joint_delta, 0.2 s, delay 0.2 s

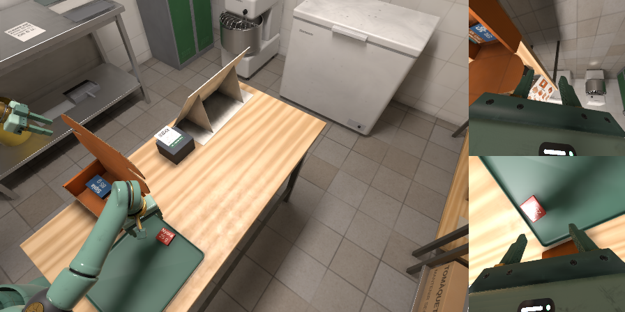R joints 113 32 -82 56 133 -127 -14, 674 -295 99, 0 1 -100, -99 12 0, 84. L joints 123 55 -82 107 110 -88 59, 625 228 206, 58 -23 -78, 36 93 0, 50. Torso joints 164. Base. Camera 657 -716 911, 42 41 -81, 71 -71 0

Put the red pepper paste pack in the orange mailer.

R500502474476488537631500 B500500500
